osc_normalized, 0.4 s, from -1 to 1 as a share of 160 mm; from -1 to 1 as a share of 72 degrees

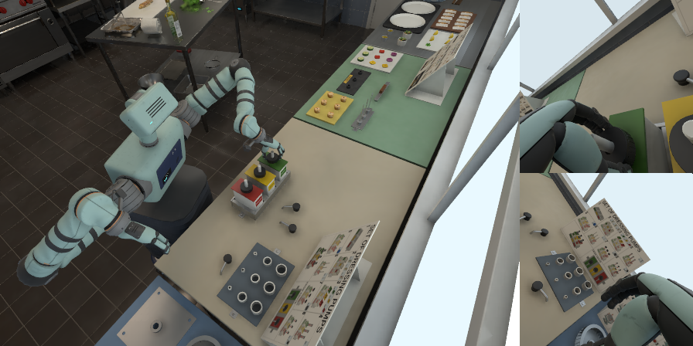R 337 -376 301, 0 0 -100, 100 -1 0, 57, tips 12 5 104, 20 74 105, 5 74 105. L 511 166 141, -1 0 -100, -94 -34 1, 42, tips 13 -11 105, 20 -65 106, 5 -66 105. Base. Camera 768 -604 1019, -25 59 -77, 95 31 -7

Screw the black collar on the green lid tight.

[-0.001, 0.003, 0.001, 0.000, 0.000, 0.000, -0.42, 0.000, 0.000, 0.000, 0.000, 0.000, 0.000, 0.000, 0.000, 0.000, -0.010, 0.001, -0.002, -0.003, -0.003, -0.657, 0.33, 0.000, 0.000, 0.000, 0.000, 0.000, 0.000, 0.000, 0.000, 0.000, 0.000, 0.000, 0.000]
